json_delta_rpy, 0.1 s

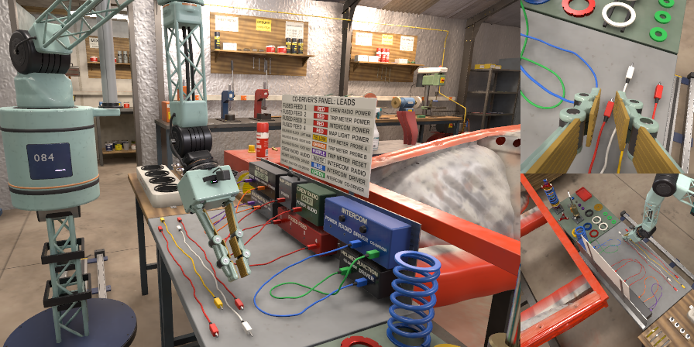R 806 403 85, 60 14 -79, 20 -98 -2, 21. Camera 1513 123 483, -88 42 -23, 42 91 1

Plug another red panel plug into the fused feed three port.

{"arm": {"position": {"x": 1.4, "y": -1.7, "z": -6.3}, "rotation": {"roll": 0.1, "pitch": -0.5, "yaw": -2.0}}}
